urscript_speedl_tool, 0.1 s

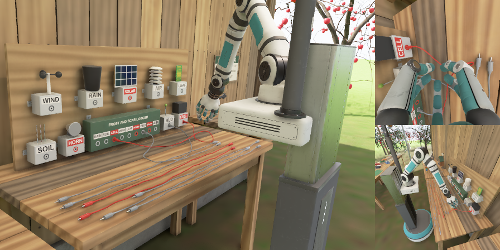R 110 384 1693, -23 85 47, -22 43 -88, 30, tips 0 -23 147, 22 -7 147, 14 19 147, -13 18 147, -22 -7 147. Base. Camera 514, 1 25 97, 100 -6 0

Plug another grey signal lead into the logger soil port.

speedl(in_tool([0.043, 0.153, -0.054, -0.25, 0.65, 0.78]), a=5)
rq_move(206)
set_thumb([0.000, 0.000, 0.000])
set_index([0.000, 0.000, 0.000])
set_middle([0.000, 0.000, 0.000])
set_ring([0.000, 0.000, 0.000])
set_little([0.000, 0.000, 0.000])
set_base([0.000, 0.000, 0.00])
